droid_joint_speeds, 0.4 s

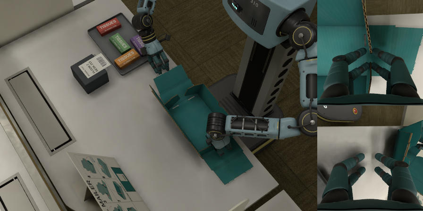R joints 22 65 -59 106 -80 44 106, 367 -171 777, 3 67 -74, 4 74 67, 22, tips 18 -19 132, 19 18 131, -19 19 131, -19 -19 131. L joints 44 54 -68 102 68 -86 -48, 391 251 786, -18 1 -98, 5 100 0, 10, tips 18 11 129, 19 -16 130, -19 -7 126, -19 8 126. Torso joints 711. Base. Camera 948 687 2316, -27 -41 -87, -82 57 -2

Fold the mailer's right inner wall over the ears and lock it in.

[0.00, 0.00, 0.00, 0.00, 0.00, 0.00, 0.00, 0.80, 0.000, 0.000, 0.000, 0.000, 0.000, 0.000, 0.000, 0.000, 0.000, 0.000, 0.000, 0.000, 0.00, 0.00, 0.00, 0.00, 0.00, 0.00, 0.00, 1.00, 0.000, -0.022, -0.005, 0.000, 0.017, -0.007, 0.000, 0.000, 0.000, 0.000, 0.000, 0.000, 0.000, 0.000, 0.000, 0.000]
